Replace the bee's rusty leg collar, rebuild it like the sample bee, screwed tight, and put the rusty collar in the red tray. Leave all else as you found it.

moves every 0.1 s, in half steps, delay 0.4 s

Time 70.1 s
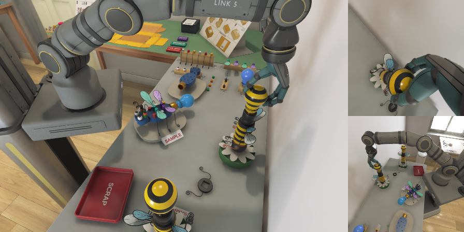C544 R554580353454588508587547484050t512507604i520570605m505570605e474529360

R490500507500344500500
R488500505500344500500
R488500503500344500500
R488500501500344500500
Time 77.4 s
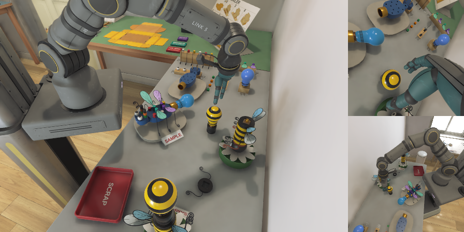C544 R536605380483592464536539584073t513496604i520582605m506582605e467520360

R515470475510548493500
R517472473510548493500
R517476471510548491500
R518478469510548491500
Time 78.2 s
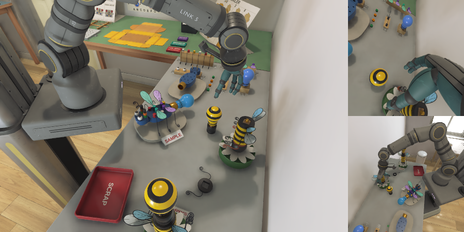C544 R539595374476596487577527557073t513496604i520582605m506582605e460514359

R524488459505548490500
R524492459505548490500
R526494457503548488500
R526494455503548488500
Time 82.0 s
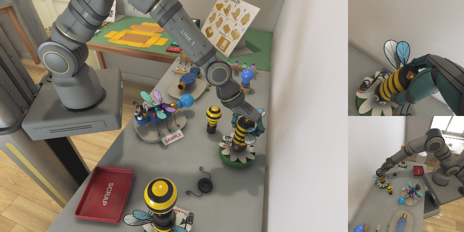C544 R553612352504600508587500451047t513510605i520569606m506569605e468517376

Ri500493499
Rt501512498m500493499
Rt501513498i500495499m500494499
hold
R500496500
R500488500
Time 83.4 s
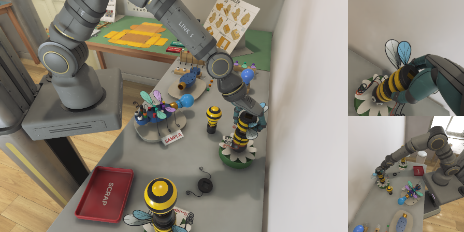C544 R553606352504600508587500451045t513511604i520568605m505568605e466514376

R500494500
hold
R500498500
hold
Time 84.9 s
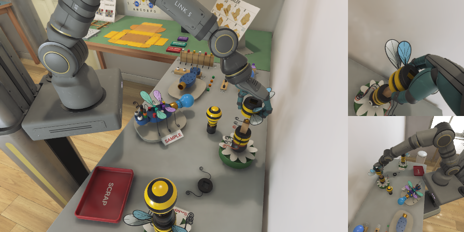C544 R554594355504600508585500448045t513511604i520568605m505568605e460510377

R529554601500512500500e531548566
R529556601500512500500t499513499i499494500m501494499e529554567
R529558601500512500500e529562567
R529562599500512498500e529568563
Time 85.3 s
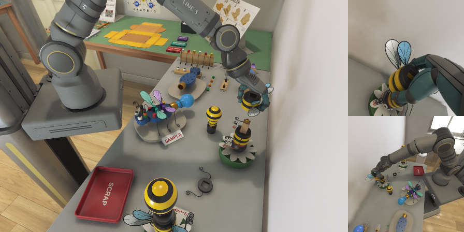C544 R557597364505600508583500444045t513511604i520569605m505568605e464514386

R527568593500514498500
R525576587500514500500
R520588575500514500500t502513498
R517596563500514500500
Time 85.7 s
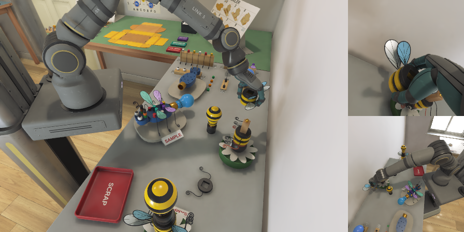C544 R562607382505600507578501437045t512511605i520568605m506568605e469522397

R512602547500514500500
R510600534500512500500
R505590520500510500500
R503574510502508498500
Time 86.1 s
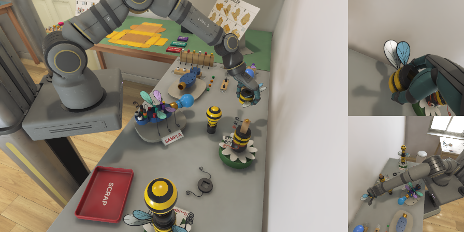C544 R566619397505600506573500432045t512511605i520568605m506568605e474535405

R500556504
R500540502
R500530500500502500500
R500522498
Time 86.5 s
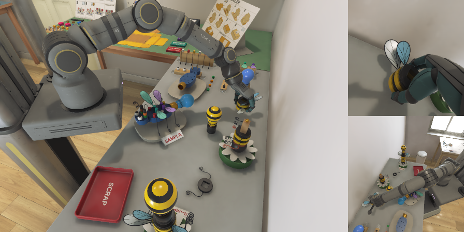C544 R568635404506600506568500427045t513511604i520568605m506568605e478550409

hold
R500506498
hold
hold
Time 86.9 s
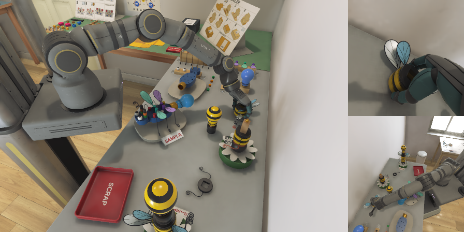C544 R568642404507600506566500425045t513511604i520568605m506568605e479556410

Rt500510499i499496499m499496499
Rt500503500i500499500m500499500
Rt500499500i500501500m500501500
Rt500499500i500501500
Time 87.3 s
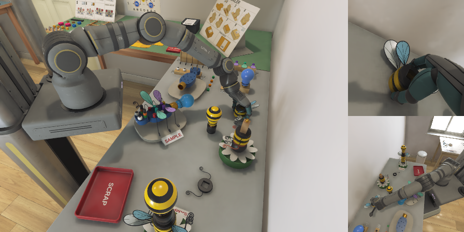C544 R568644404507600506566500425045t513511604i520568605m506568605e479558409

Rt500499500i500502500m500502501
Rt500498500i500503500m500503501
Rt500494500i500506500m500507501
Rt500491500i500507500m500512501
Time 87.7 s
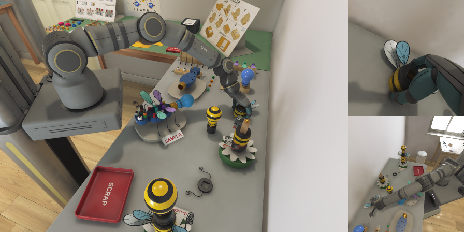C544 R568644404507600506566500425047t513509605i520569605m506568604e479558409

Rt500494500m499514501
Rm499513500
Rm499510500
hold
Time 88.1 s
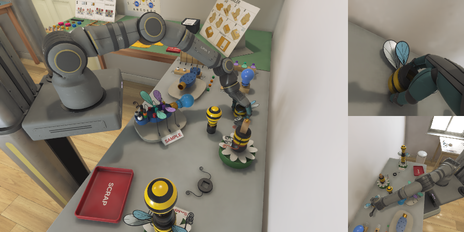C544 R568644404507600506566500425050t513507605i520572605m506568604e479558409

R500500498
R500490498
R500474498m500501501
R500448498m500497501
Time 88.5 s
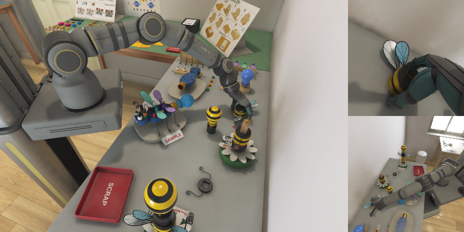C544 R568644404507600505566500425066t513500605i520578605m505581605e479558410

R500428498m500494500
R497420488502498498500
R493424472506496494500
R483426441510492491500
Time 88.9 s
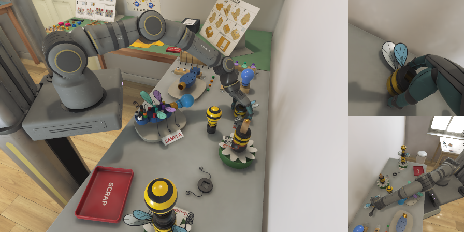C544 R568642404506600506566500425068t513500605i520578605m505584605e479557410

R471426413511490487500
R464426392513488487500
R462426382513488485500
R462424378515488485500
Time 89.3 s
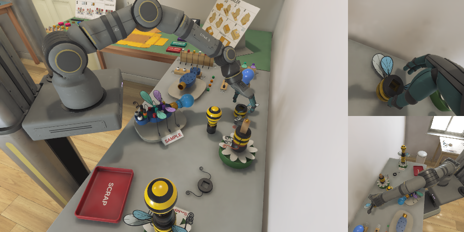C544 R568631402508599508567500426066t513500605i520578605m505579605e477547410

R462424376515488485500
R462424376515488487500
R464426378515488487500
R466426382515488487500
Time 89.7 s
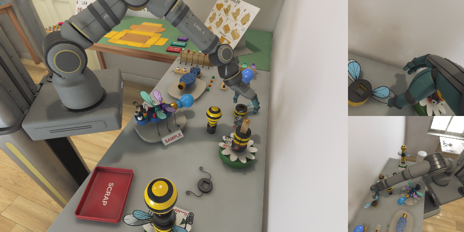C544 R563619386515598515571500430065t513500605i520578605m505579605e472530403

R468430391513490487500
R475442411511492489500
R483456435508494492500
R490474462
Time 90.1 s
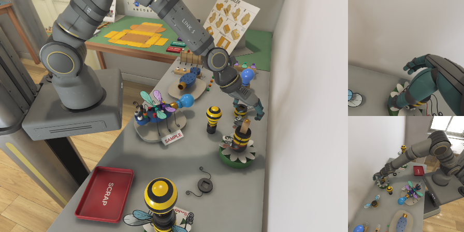C544 R557607366520595525576501435065t513500605i520578605m505579605e467516385

hold
hold
hold
hold
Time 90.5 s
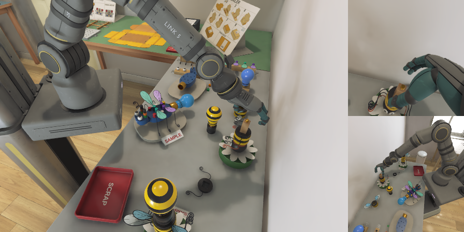C544 R553599353525592531579500438065t513500605i520578605m505579605e458510365

R500512500
R500526500
R500550500
R500568500
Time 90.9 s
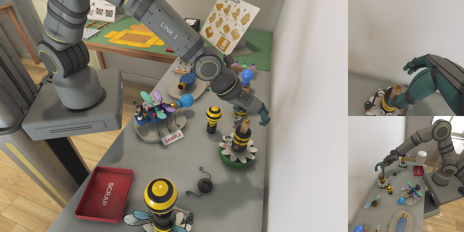C544 R553598352525591532579500439065t513500605i520578605m505579605e456510362

R500582500
R500588500
R500588500
R500584500
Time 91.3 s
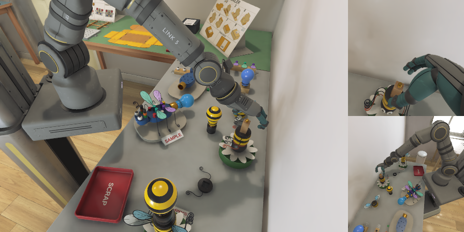C544 R553601352525591532579500439065t513500605i520578605m505579605e458511362

R500568500
R500548500
R500526500
hold
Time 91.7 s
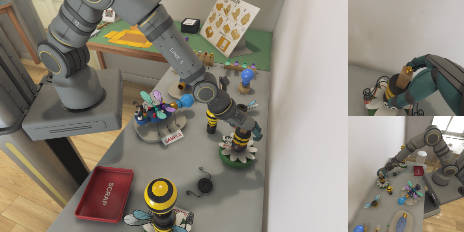C544 R553616352525591532579500439065t513500605i520578605m505579605e465517362

R500504500
hold
hold
hold
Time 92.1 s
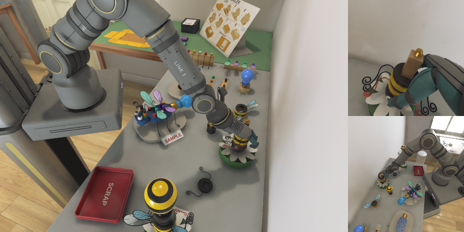C544 R553624352525591532579500439065t513500605i520578605m505579605e470522362

Rt500505500i500495500m500494500
Rt500511500i500489500m500489500
Rt500511500i500488500m500488500
Rt500501500i499500500m500499500
Rt500504500i500499500m500499500
Rt500509499i500496499m500497499
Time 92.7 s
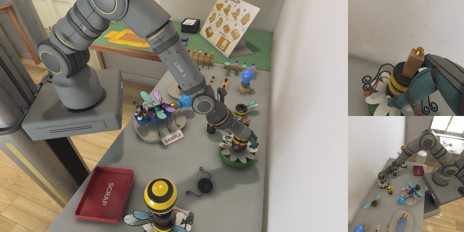C544 R553624352525591532579500439065t513500605i520578605m505578605e470522362

Rt500512499i500493500m500494499
hold
Rt501512498i499492499m500493499
hold
Ri499493499
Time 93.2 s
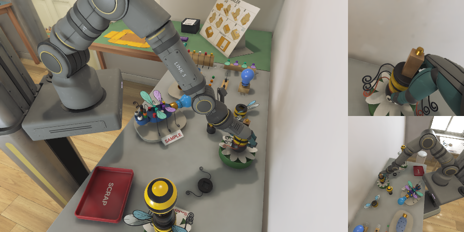C544 R553624352525591532579500439048t513509605i520569605m505569605e470522362

Rt501513499
hold
hold
R502496500
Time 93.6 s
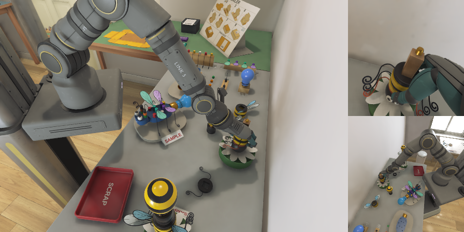C544 R553624352525591532579500439045t513510604i520567605m505568605e470522362

R502490500
R500480500
R500466498
R500450498
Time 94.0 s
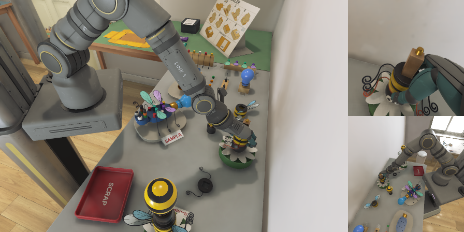C544 R553624352525591532579500439045t513510604i520567605m505568605e470522362

R500434498
R500422500
R500418500
R500420500
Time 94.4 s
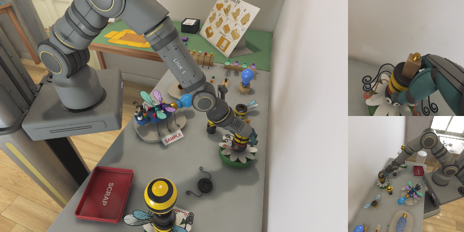C544 R553621352525591532579500439045t513510604i520567605m505568605e469521362

R500430500
R500444500
R500460500
R500474500
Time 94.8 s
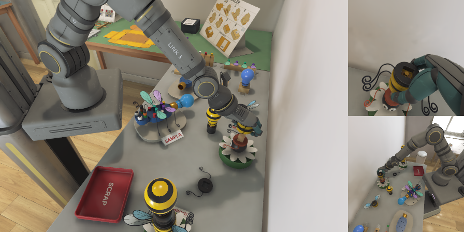C544 R553611352525591532579500439045t513510604i520567605m505568605e463515362

hold
hold
hold
hold
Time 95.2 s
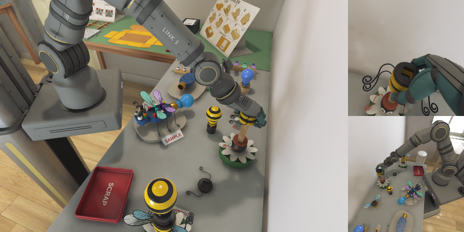C544 R553600352525591532579500439045t513510604i520567605m505568605e458511362

R500492500
R502484502500502500500
R504474508500506500500
R507472520500508500500
R510486536500512500500
R515506551500512502500
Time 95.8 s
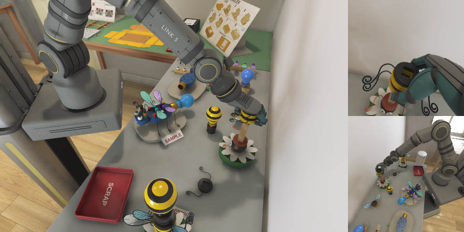C544 R553599352525591532579500439045t513510604i520567605m505568605e457510362

R520530569500514502500
R524546581500514502500
R527558591498516500500
R529560597498516500500
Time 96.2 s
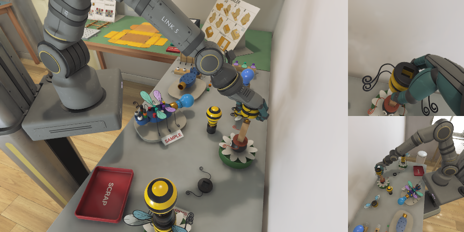C544 R553595354526591531577500436045t513510604i520567605m505568605e456509366

R531562601498516500500
R531564603498516500500
R529566603498518500500e524576609
R527566603498518500500t502513498e517580599
